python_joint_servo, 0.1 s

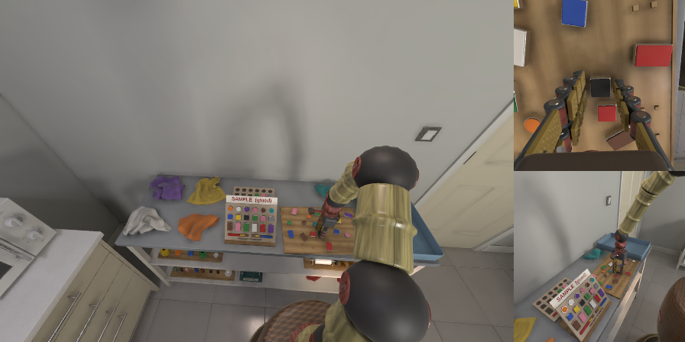R joints 30 17 43 94 0 27 80, 468 -256 838, 0 0 -100, -94 35 0, 34. Torso joints 246. Base. Camera 58 169 1743, 70 -16 -69, -22 -98 0
arm.servo_j([0.531, 0.297, 0.743, 1.635, 0.000, 0.463, 1.400])
arm.gripper.move(0.034)
torso.move(0.246)
base.move(0.000, 0.000, 0.000)

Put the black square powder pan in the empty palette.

arm.servo_j([0.533, 0.299, 0.748, 1.637, 0.001, 0.453, 1.398])
